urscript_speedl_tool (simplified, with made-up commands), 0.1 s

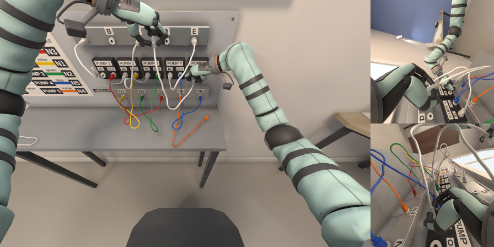R 31 294 482, -22 85 48, -97 -26 0, 3, tips 14 27 90, 15 48 91, 6 37 53. L -80 120 372, 15 87 47, -98 17 0, 4, tips 13 -27 90, 15 -49 93, 6 -38 53. Base. Head 0 43. Camera 1367, 0 77 64, 100 0 0

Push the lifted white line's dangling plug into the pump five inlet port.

right: speedl(in_tool([-0.028, -0.004, -0.010, 0.00, 0.00, 0.00]), a=5)
right: rq_move(255)
right: set_thumb([0.000, 0.000, 0.000])
right: set_index([0.000, 0.000, 0.000])
right: set_middle([0.000, 0.000, 0.000])
left: speedl(in_tool([0.000, 0.000, 0.000, 0.00, 0.00, 0.00]), a=5)
left: rq_move(255)
left: set_thumb([0.000, 0.000, 0.000])
left: set_index([0.000, 0.000, 0.000])
left: set_middle([0.000, 0.000, 0.000])
set_base([0.000, 0.000, 0.00])
set_head([0.00, 0.00])
